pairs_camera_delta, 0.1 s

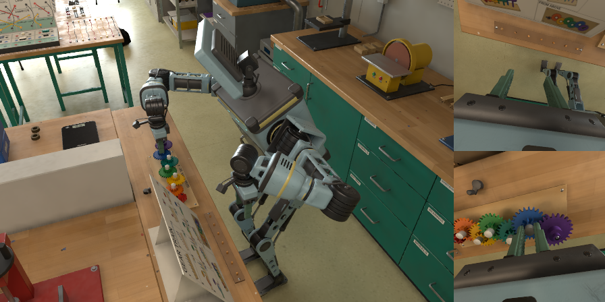R -282 -10 1658, 1 79 61, -36 -57 74, 18. L 54 187 1278, 1 79 62, -36 -57 74, 60. Base. Camera 1131, -1 -79 -62

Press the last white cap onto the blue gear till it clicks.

R: position x=+0 y=+0 z=+0 grip=+14 | L: position x=+0 y=+0 z=+0
